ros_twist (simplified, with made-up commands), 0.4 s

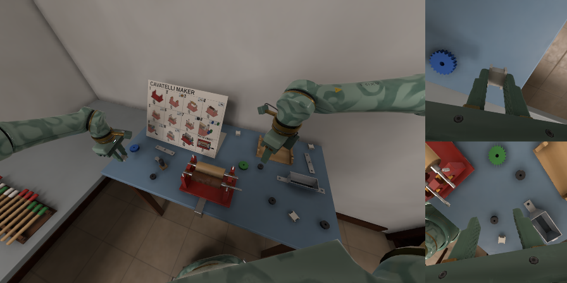R 392 -259 198, 1 2 -100, 54 -84 -1, 49. L 589 310 72, 2 0 -100, -94 34 -2, 23. Base. Camera 146 -15 586, 66 -13 -74, -19 -98 0

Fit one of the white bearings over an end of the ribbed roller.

right_twist: {linear: {x: 0.000, y: 0.000, z: 0.000}, angular: {x: 0.00, y: 0.00, z: 0.00}}
right_gripper: {position: 0.049}
left_twist: {linear: {x: -0.109, y: -0.228, z: 0.090}, angular: {x: 0.00, y: -0.01, z: -1.47}}
left_gripper: {position: 0.001}
cmd_vel: {linear: {x: 0.000, y: 0.000}, angular: {z: 0.000}}
